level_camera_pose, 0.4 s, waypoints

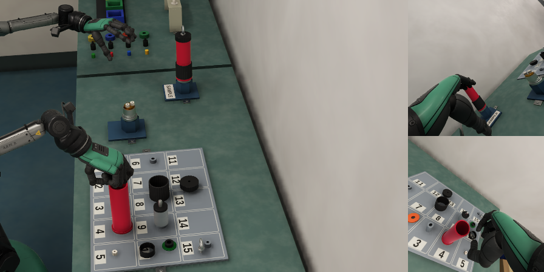R -225 1020 1247, -1 100 0, 100 1 8, 11, tips 18 28 107, 18 66 108, 6 43 74, -10 40 66, -21 39 59. L -278 1030 1956, 64 70 -32, -63 71 31, 96, tips 15 12 123, 21 -106 124, 4 -106 125, -12 -107 122, -28 -104 102. Base. Camera 1184, 0 58 82, 100 0 0
R444755562499600500600501508011t500500500i500500500m500500500r500500500l500500500 L430757739564570468437571531096t500500500i500500500m500500500r500500500l500500500 B500500500

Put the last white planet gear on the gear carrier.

R444772548500600500599500490011r500500499 L431757739
